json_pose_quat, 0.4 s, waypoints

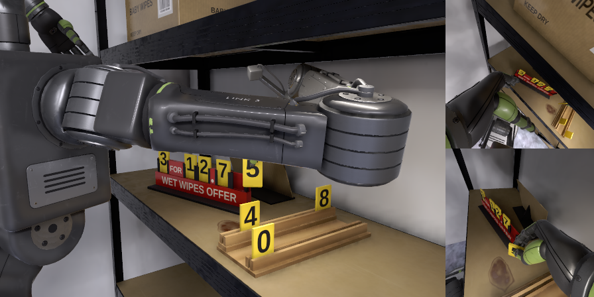R 418 -222 147, -23 41 -88, 87 49 0, 0, tips 15 38 124, 24 53 125, 6 53 125, -10 42 56, -22 42 51. L 270 154 385, 15 -76 -63, -75 -50 43, 96, tips 15 12 123, 21 -106 124, 4 -106 125, -13 -107 122, -28 -104 102. Base. Camera -258 -628 318, 79 58 -18, 59 -81 -1
{"right": {"position": [0.418, -0.222, 0.147], "rotation": [0.208, -0.492, -0.836, -0.122], "gripper": 0.000, "thumb": [0.015, 0.038, 0.124], "index": [0.024, 0.053, 0.125], "middle": [0.006, 0.053, 0.125], "ring": [-0.010, 0.042, 0.056], "little": [-0.022, 0.042, 0.051]}, "left": {"position": [0.270, 0.154, 0.385], "rotation": [0.359, 0.833, -0.346, 0.241], "gripper": 0.096, "thumb": [0.015, 0.012, 0.123], "index": [0.021, -0.106, 0.124], "middle": [0.004, -0.106, 0.125], "ring": [-0.013, -0.107, 0.122], "little": [-0.028, -0.104, 0.102]}, "base": [0.000, 0.000, 0.000]}

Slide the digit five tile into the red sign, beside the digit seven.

{"right": {"position": [0.446, -0.162, 0.164], "rotation": [0.172, -0.679, -0.692, -0.173], "thumb": [0.017, 0.056, 0.117], "index": [0.021, 0.044, 0.121], "middle": [0.005, 0.044, 0.120], "ring": [-0.011, 0.042, 0.057]}, "left": {"position": [0.270, 0.155, 0.385]}}
